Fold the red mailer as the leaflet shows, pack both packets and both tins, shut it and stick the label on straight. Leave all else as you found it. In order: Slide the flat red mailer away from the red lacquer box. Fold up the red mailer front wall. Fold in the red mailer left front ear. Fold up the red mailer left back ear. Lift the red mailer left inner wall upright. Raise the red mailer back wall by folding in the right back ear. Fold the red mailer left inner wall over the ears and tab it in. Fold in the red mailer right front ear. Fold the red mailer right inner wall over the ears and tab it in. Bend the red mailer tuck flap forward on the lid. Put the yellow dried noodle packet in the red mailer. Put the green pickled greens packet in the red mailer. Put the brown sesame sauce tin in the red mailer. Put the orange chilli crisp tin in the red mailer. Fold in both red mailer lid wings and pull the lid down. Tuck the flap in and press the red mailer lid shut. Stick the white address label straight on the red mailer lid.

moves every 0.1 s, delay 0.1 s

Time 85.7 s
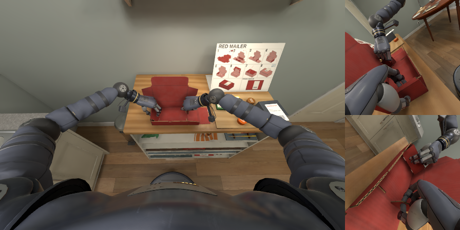C557 R523650355500593537400500500000t517541606i519556607m506545563r490543556l478542551e605598287 L471646345520598494402520499026t515473624i523432625m506432625r490459562l479461556e390591290 E500557

L497499501498501485500t501486496i500505499m500506498
L498502501499500491500t500486496i499506499m500506498
L501505501t500486496i499507499m500507498r500500498l501500498
Rt503521486i506478481 L502507500t500485496m500507498r500500497l501499498
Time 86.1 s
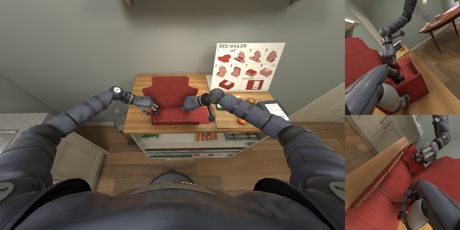C557 R523650355500593537400500500000t517541606i519556607m506545563r490543556l478542551e605598287 L470646345537593492407537499022t515470623i523433625m506433624r490459561l478460555e390595286 E500557

L502509500499500502500l500499498
L502510500499500504500t500487497r500499497l500499498
L502513500499500505500t500489497i500504499m500504499
L503516500499500506500t500492498i500502499m500503499r500499498l500499498
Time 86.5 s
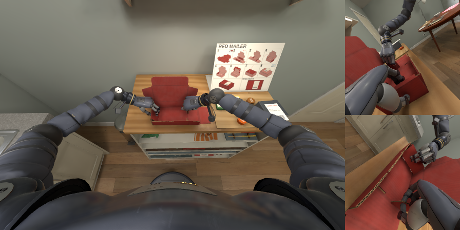C557 R523650356500593537400500500000t517541606i519556607m506545563r490543556l478542551e605598288 L471647345534594492406534499020t515470623i523435625m506435624r490457558l478459553e391596288 E500557

L503519500499500507500t500494499m500502500
L503521500498500508500t500495499
L503522500497500508500t500492499m500503500
L502524499497500508500t500491498i499503500m500504499
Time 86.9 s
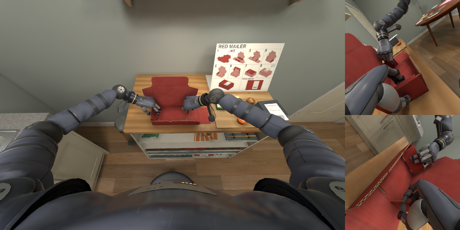C557 R523650356500593537400500500000t517541606i519556607m506545563r490543556l478542551e605598289 L471648346526597494403526500023t516472624i524434624m506434624r490457554l478458551e391594290 E500557

L502524499497500508500t500490498i499504500r499500502
L501524499i500503500
Lt499491498m500503499
Rt503521485i505478482 Lt499492498i500502499m500502500
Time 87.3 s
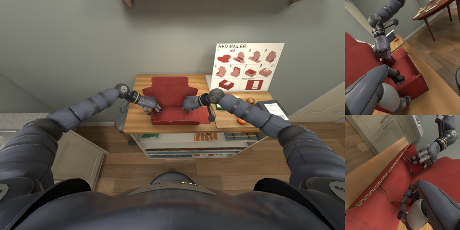C557 R523650356500593537400500500000t517541606i519556607m506545563r490543556l478542551e605598289 L472649347519598496402519500024t517474624i524434625m507435624r490457552l478458551e392592292 E500557

hold
L499522498495500502500t500488497i499503499m499503499r500500505l501501501
L498519498494500505500t501474492i499510498m499510497r500501506l501501502
L497516498494501508500t503464485i498516495m499515494e505495508
L497514498495501510500t503464485m499515494r500500505
